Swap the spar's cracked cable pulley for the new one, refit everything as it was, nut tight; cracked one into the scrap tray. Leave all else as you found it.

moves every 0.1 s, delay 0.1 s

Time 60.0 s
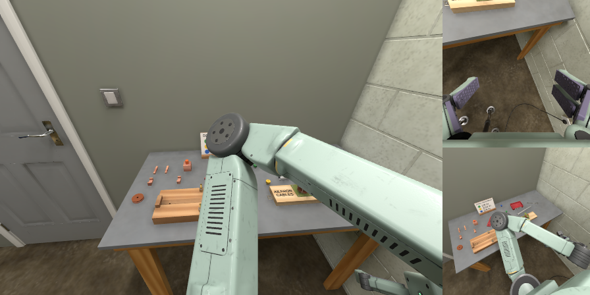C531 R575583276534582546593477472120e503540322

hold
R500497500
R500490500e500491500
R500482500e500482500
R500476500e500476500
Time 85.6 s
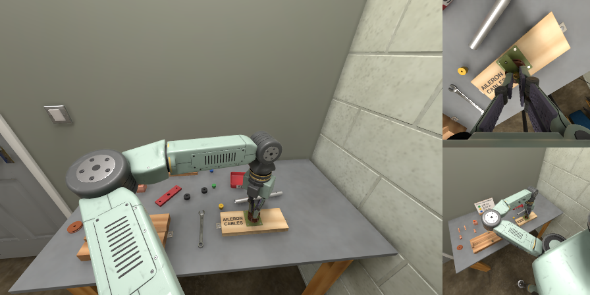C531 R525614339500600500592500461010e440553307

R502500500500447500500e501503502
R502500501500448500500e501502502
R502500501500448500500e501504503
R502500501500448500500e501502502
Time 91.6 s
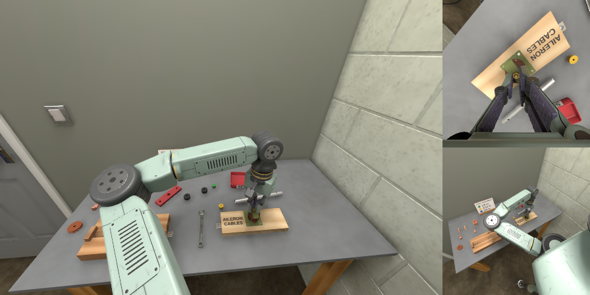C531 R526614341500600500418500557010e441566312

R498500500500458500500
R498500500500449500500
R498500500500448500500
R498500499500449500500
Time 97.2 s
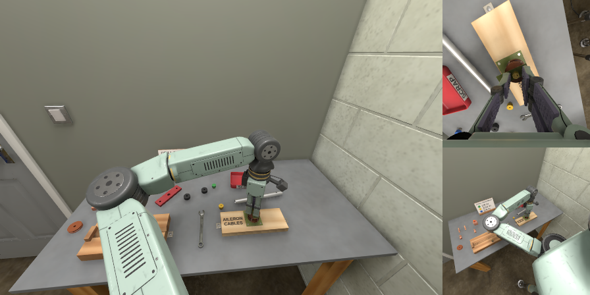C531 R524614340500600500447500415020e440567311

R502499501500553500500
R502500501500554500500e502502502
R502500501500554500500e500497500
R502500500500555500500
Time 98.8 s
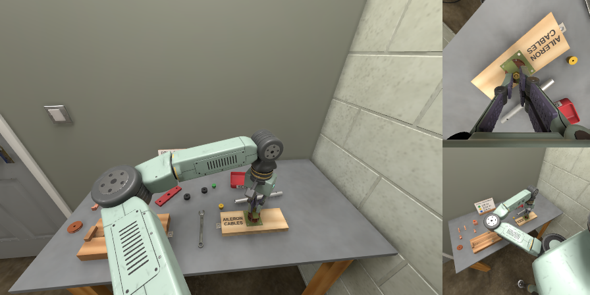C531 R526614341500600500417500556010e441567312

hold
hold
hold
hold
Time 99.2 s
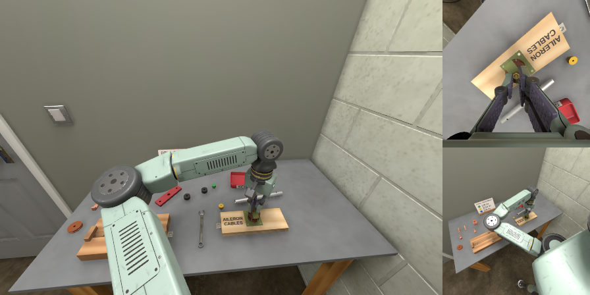C531 R526614341500600500417500556010e441567312

hold
R499500500500478500500
R498500500500455500500e498483494
R498499500500445500500
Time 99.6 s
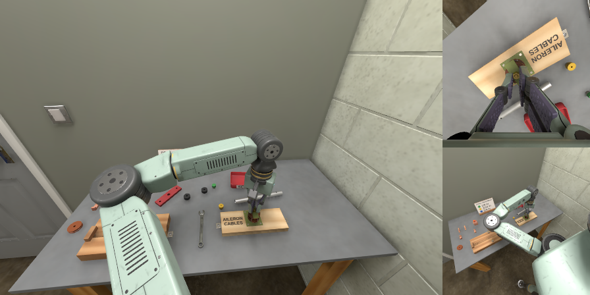C531 R525614341500600500404500527010e441564311

R498499500500445500500
R498499499500444500500
R498499499500445500500
R498499499500444500500
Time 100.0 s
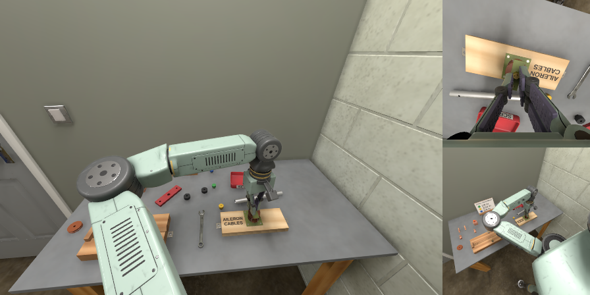C531 R524614341500600500414500450010e440557308

R498499498500445500500e501485494
R499499498500445500500e500496498
R499499498500444500500
R500498498500444500500e499502500
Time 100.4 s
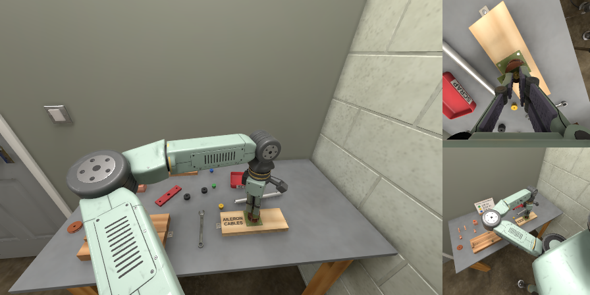C531 R524614340500600500475500403010e440553306

R500498498500444500500e499501500
R501498498500445500500e499502501
R501498498500445500500e500499500
R501498498500444500500e500497499
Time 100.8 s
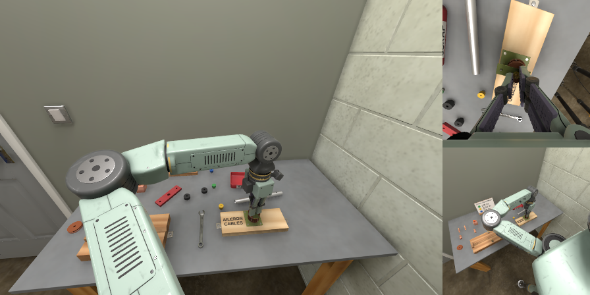C531 R524614339499600500553500415010e440554307

R502498498500444499500e500501500
R502498499500444500500
R502498499500445500500e501501501
R502498500501445500500e501500501
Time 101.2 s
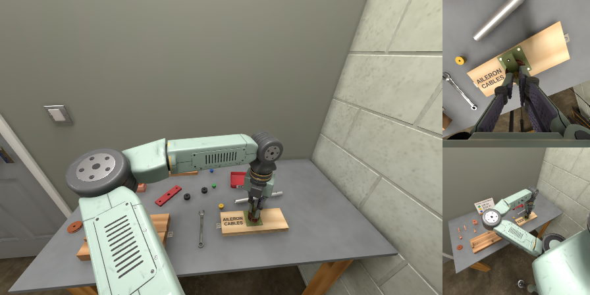C531 R525614339500600500598500479010e440552307

R502497500501444500500e501502502
R502497500501445500500e501499501
R502497501500443500500e502496500
R502497501500443500500e502499501
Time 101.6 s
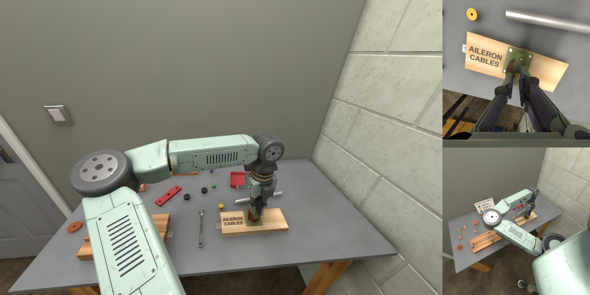C531 R526614339500600500582500557010e441553307

R501497502501444500500
R501497502501444500500e503486496
R501497502501447500500
R500497501500467500500
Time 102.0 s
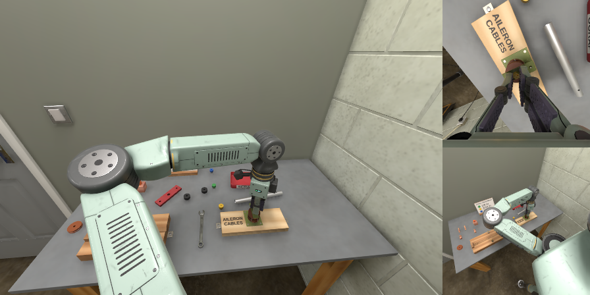C531 R526614340500600500519500598010e442549306

R500497500500486500500
hold
hold
R500497500500501500510
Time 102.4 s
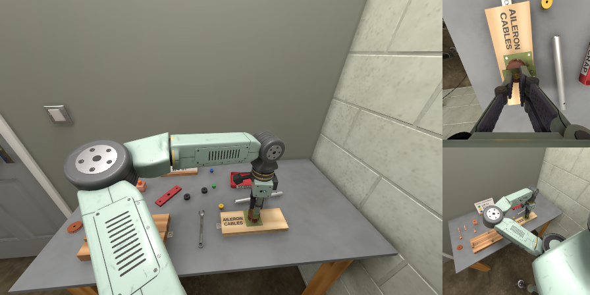C531 R526614340500600500506500600010e442547306

hold
hold
hold
R500501500500503500500
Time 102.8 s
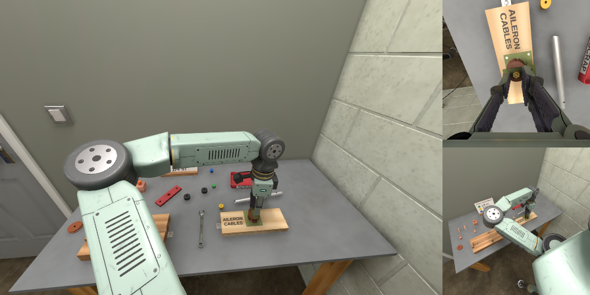C531 R526613340500600500507500600020e443547306

R499500499500521500500
R499500498500542500500
R499500498500553500500
R499501498500554500500e497522507
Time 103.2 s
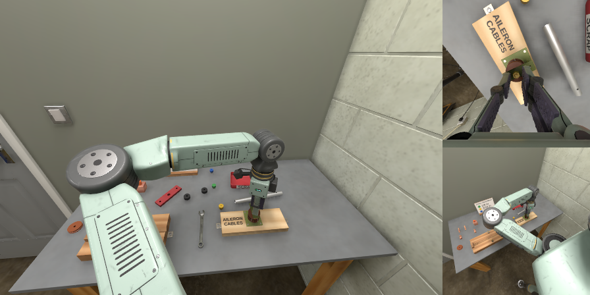C531 R526613339500600500553500585020e441552307

R499501498500555500500
R498501498500555500500
R498500499500555500500
R498500500500554500500
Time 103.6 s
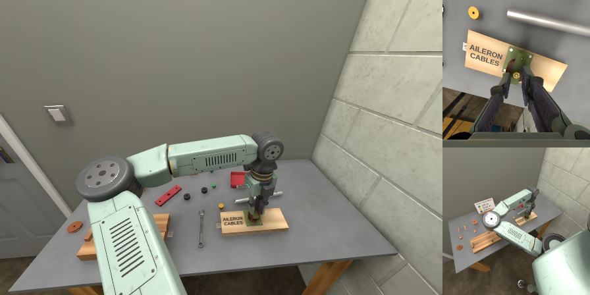C531 R525613339500600500598500522020e440560309

R498500501500554501500e500519506
R498500501500555500500
R498501501500554500500e499507501
R498501501500554500500e498497498
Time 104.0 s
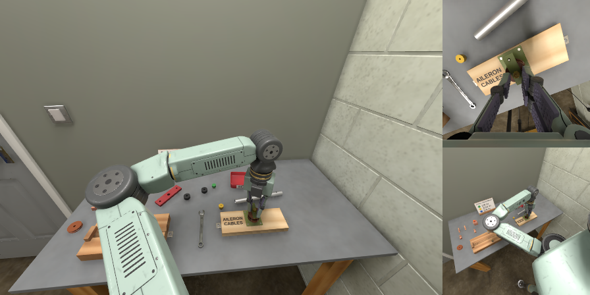C531 R524613339500600500585500447020e440566311

R499500501500555500500
R499500502500554500500e500500500
R499500502500555500500e500497499
R499500502500554500500
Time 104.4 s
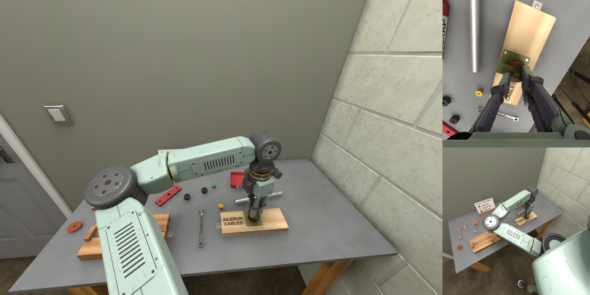C531 R524613340500600500523500403020e439566311

R500500502500555500500e501501501
R501501503500554500500e501497500
R501500502500555500500
R502500501500554500500e501500501
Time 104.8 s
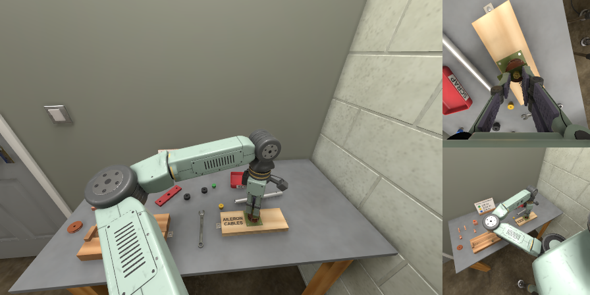C531 R524613341500600500447500415020e440566311

R502500501500554500500e501495500
R502500501500554500500
R502501501500554500500e502506503
R502501501500555500500e501497500
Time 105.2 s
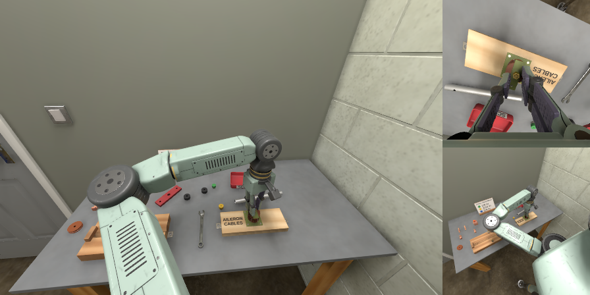C531 R525614341500600500403500476020e440567312

R502500500500555500500
R502500499500552500500
R502501499500541500500
R501500500500526500500
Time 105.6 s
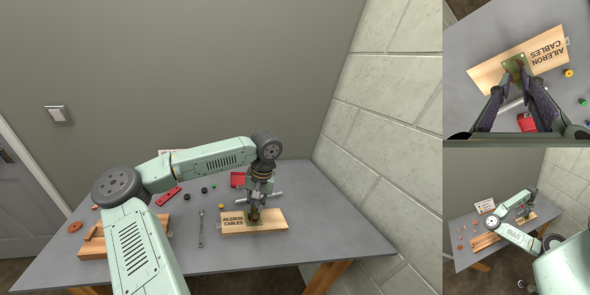C531 R526614341500600500411500546020e441569313

R500499499500513500500
R500500500
hold
R500500500500499500480
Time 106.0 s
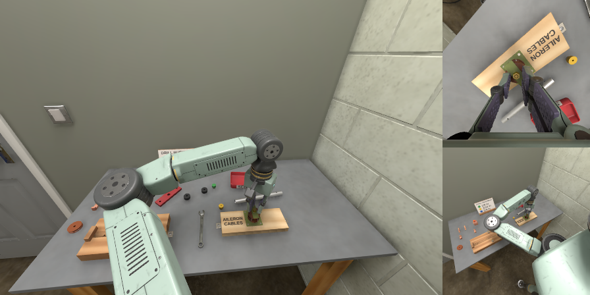C531 R526614341500600500417500556020e441570313

hold
R500500500
hold
hold
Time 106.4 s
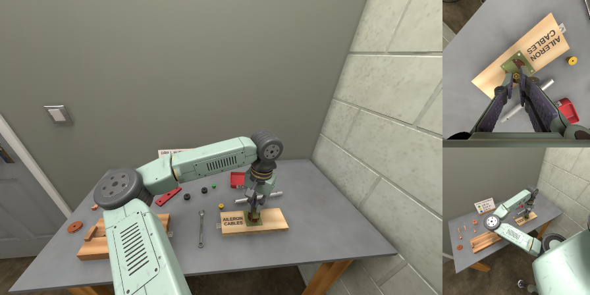C531 R526614341500600500417500555010e441570313

hold
hold
hold
hold
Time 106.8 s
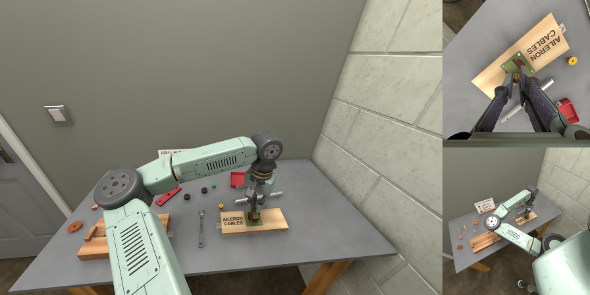C531 R526614341500600500417500555010e441570313

hold
R500500500500478500500e498473492
R499500501500456500500
R498500501500445500500
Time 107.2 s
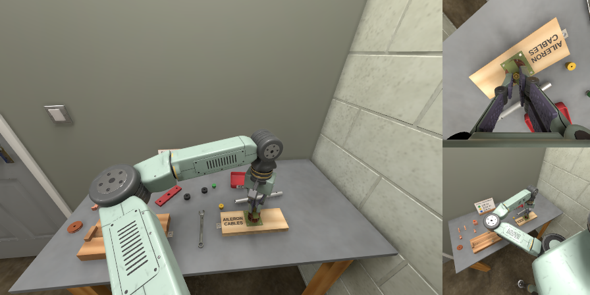C531 R525614341500600500404500527010e441562311

R498500500500445500500e499487495
R498499500500445500500
R498499499500444500500
R498499499500445500500
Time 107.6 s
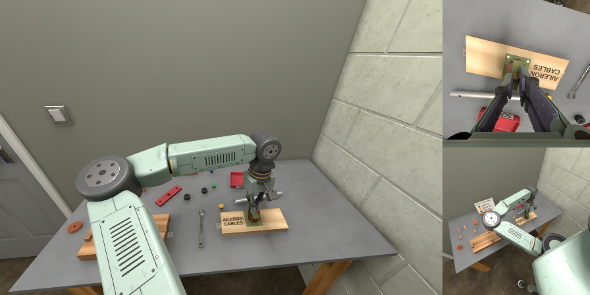C531 R524614341500600500413500451010e440556308

R498499499500444500500e501486494
R499499498500445501500e499495497
R499499498500444500500e499505501
R499499498500444500500
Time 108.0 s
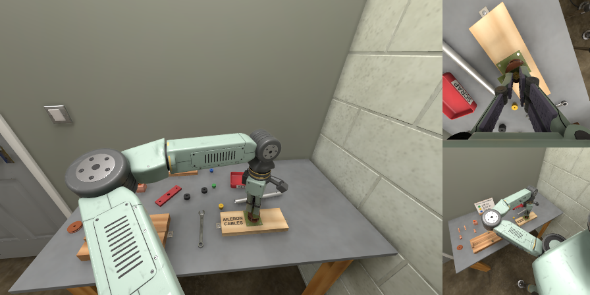C531 R524614340500600500476500403010e440553307

R500498498500445500500e499501500
R500498498500444500500e500500500
R500498498500443500500e500503501
R501498498500444500500e500500500
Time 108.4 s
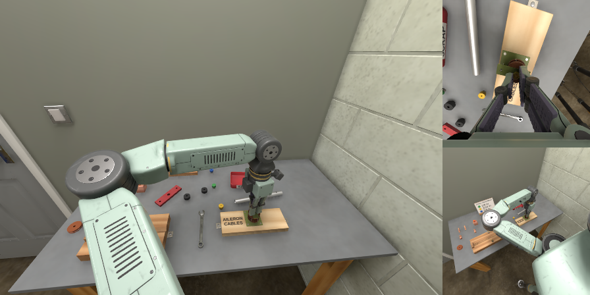C531 R524614339500600500552500415010e440553306

R501498498500444500500e501497499
R502498498500444500500e501499501
R502498498500444500500
R502498499500444500500e501502502
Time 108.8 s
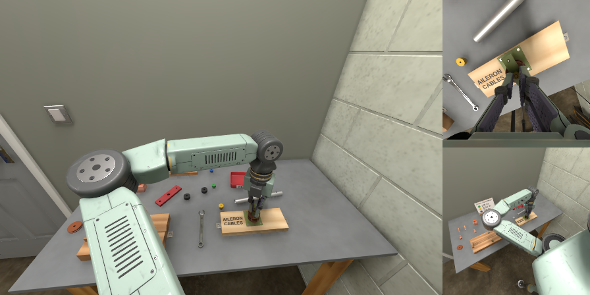C531 R525614339500600500598500478010e440552307

R502497499500444500500e501500501
R502497500500444500500e501502502
R502497500500444500500e501497500
R502497500500445500500e501503502
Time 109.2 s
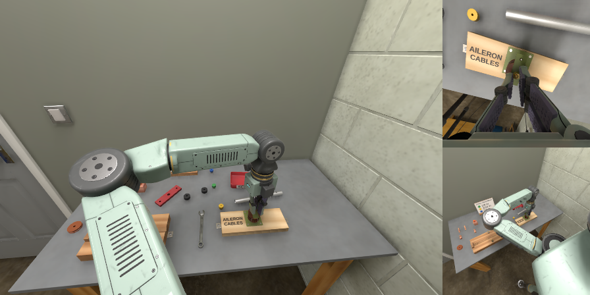C531 R526614339500600500583500555010e441553307

R502497501500444500500e501502502
R501497501500443500500
R501497501501447500500
R501497501501467500500e502488496
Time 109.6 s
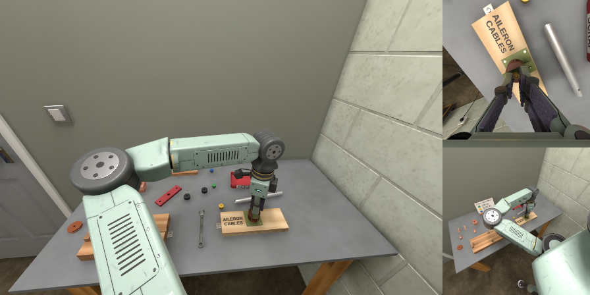C531 R526614339500600500520500598010e442550307

hold
R500497500500498500500
hold
R500497499500500500510
hold
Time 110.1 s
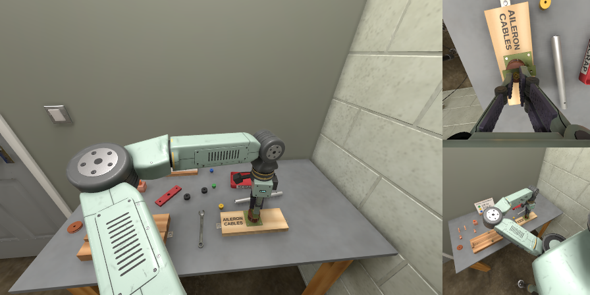C531 R526614340500600500508500600010e442549306

hold
R500499500
R500501500500504500500
R500501499500522500500
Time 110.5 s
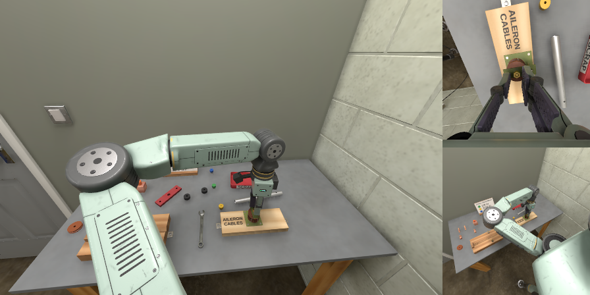C531 R526613340500600500508500600020e442549306

R499501498500542500500
R499500499500552500500
R499500499500554500500e497522507
R499501498500553500500
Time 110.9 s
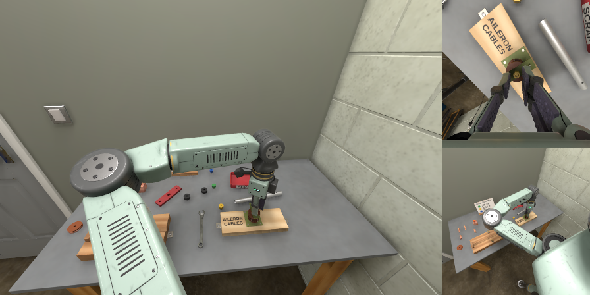C531 R526613339500600500563500578020e441556309

R498501499500554500500
R498500499500555501500
R498500500500554501500
R498501500500555500500
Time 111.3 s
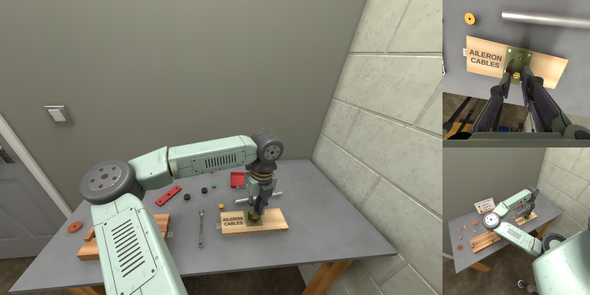C531 R525613339500600500599500512020e440564311

R497501501500555500500e498507500
R497500501500555500500e499502499
R498500501500555500500
R499500502500554500500e500497499
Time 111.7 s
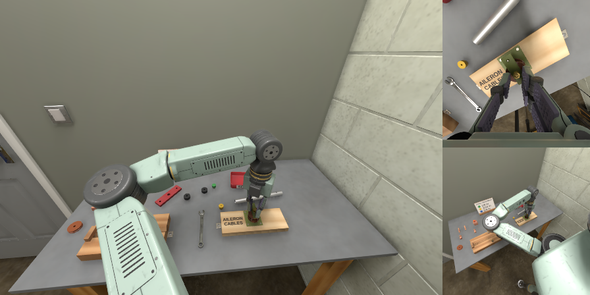C531 R524613339500600500579500438020e439566311

R500500502500554500500
R500500502500554500500
R500501502500554500500e501498500
R500501502500555500500e501494499
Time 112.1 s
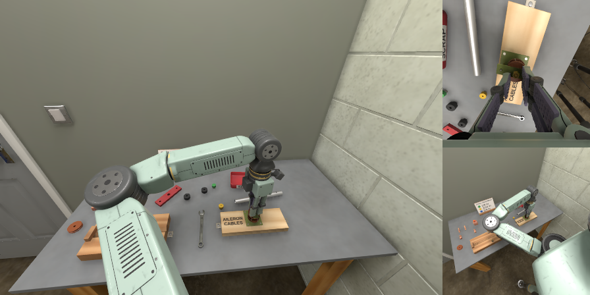C531 R524613340500600500512500401020e440567311

R500499502500554500500
R501500502500554500500e502499501
R501501502500554500500e501496500
R502500501500556500500
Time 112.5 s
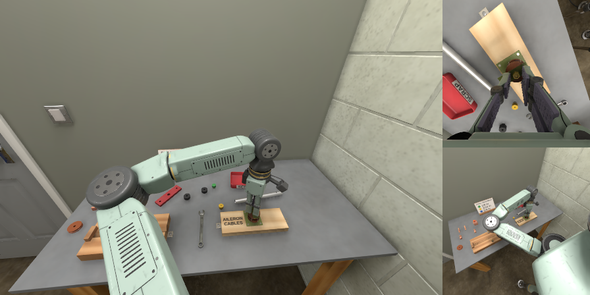C531 R524613340500600500438500421020e440565311

R502500501500554500500e502502502
R502501501500554500500e501497500
R502500500500554500500
R502500499500554500500e502506503
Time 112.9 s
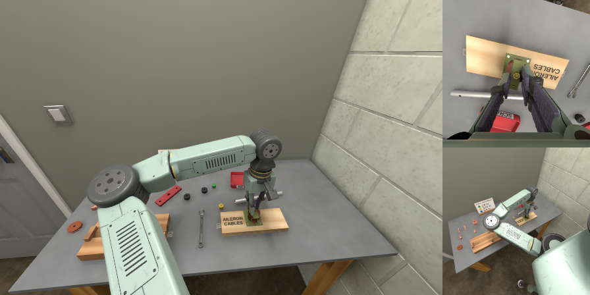C531 R525613341500600500401500487020e441567312

R502501500500553500500e502495500
R502500500500541500500
R501500499500526500500
R501500499500513500500
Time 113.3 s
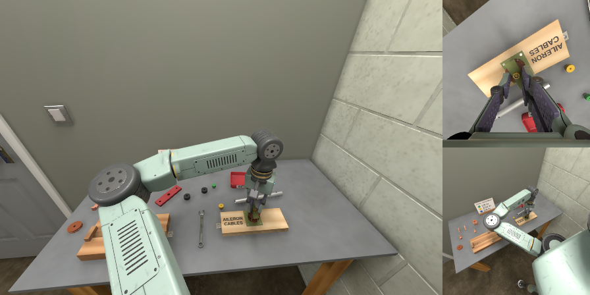C531 R526613341500600500414500551020e441566312

R500500500
hold
R500500500500500500480
hold
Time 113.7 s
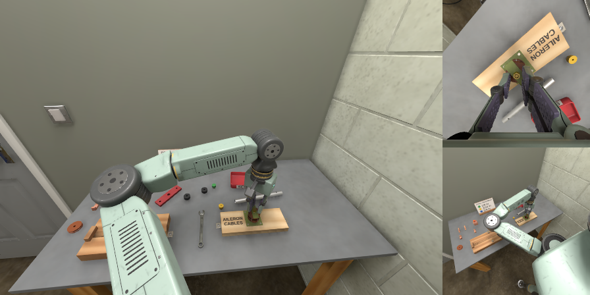C531 R526613341500600500418500557020e441567312

hold
hold
hold
hold
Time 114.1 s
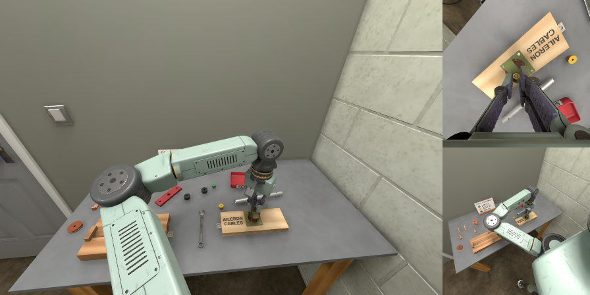C531 R526614341500600500418500557010e441567312

hold
hold
hold
hold
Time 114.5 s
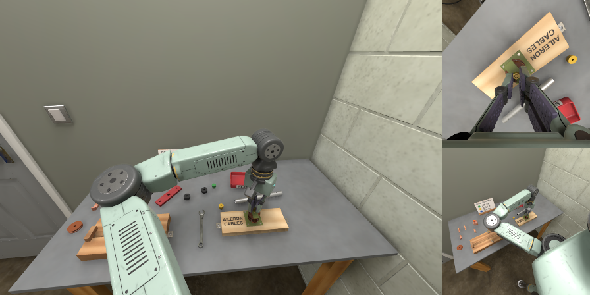C531 R526614341500600500418500557010e441567312

R500500500500479500500
R499500501500458500500
R498500500500448500500
R498499500500448500500
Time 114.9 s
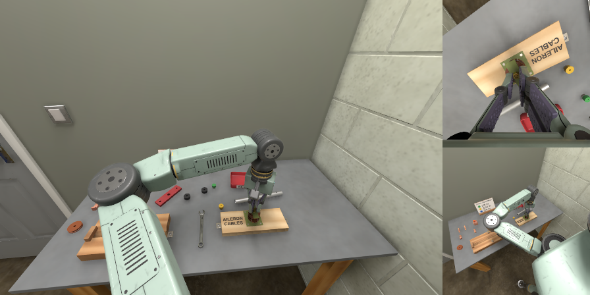C531 R525614341500600500403500522010e441563311

R498499500500448500500
R498499499500448500500
R499499499500447500500e500479492
R499499499500448500500
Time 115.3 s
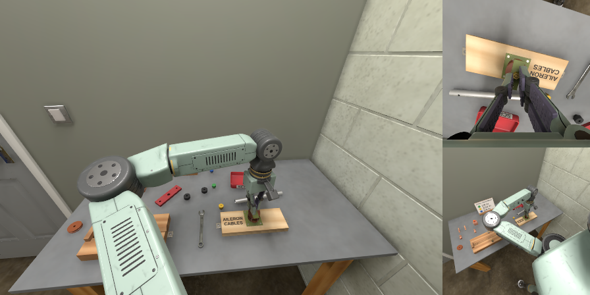C531 R524613341500600500414500449010e440555308

R499499498500449500500e498491495
R499499498500449500500e498499498
R500499498500449500500e498498498
R500499498500448500500e499502500
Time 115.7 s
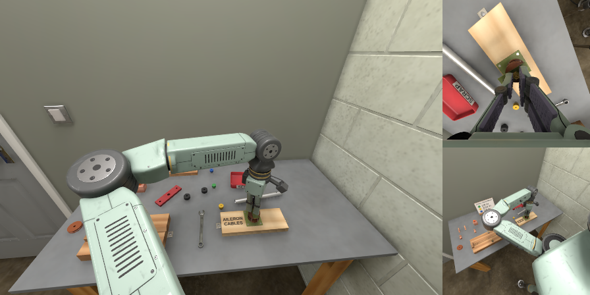C531 R524613340500600500471500404010e440553306

R500498498500448500500
R501498498500448500500e499504501
R501498498500447500500e499502501
R501500498500447500500e501498500
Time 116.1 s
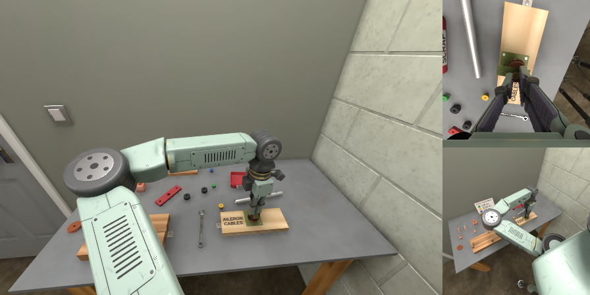C531 R524613339500600500543500410010e440553307

R501500498500448500500e500499500
R502500498500449500500
R502500499500449500500e501503502
R502500499500448500500e500502501
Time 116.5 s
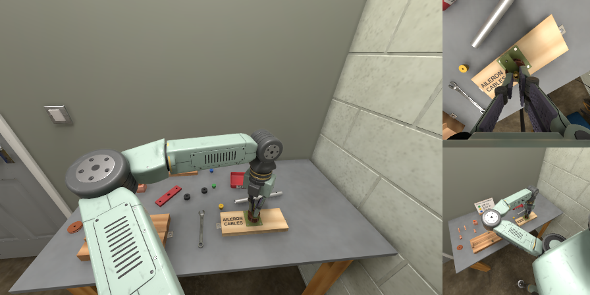C531 R525613339500600500593500464010e440552307

R502500500500448500500e501505503
R502499500500448500500e502501502
R502499501500448500500e502498501
R502500501500448500500e501502502
